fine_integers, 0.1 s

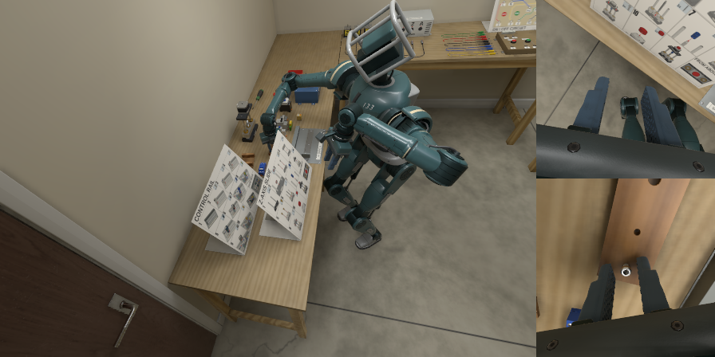R 466 -259 857, 0 0 -100, -100 8 0, 24. L 381 217 1160, 30 -6 -95, -19 -98 0, 35. Base. Camera 717 807 1912, -11 -64 -76, -92 35 -16
46559,-25894,85701,21265,-23124,104,2434,38088,21690,115977,30578,-2911,4829,3502,0,0,0

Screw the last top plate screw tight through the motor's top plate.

46538,-25841,85697,21264,-23117,40,2434,38093,21670,115969,30577,-2911,4830,3502,-6,7,2
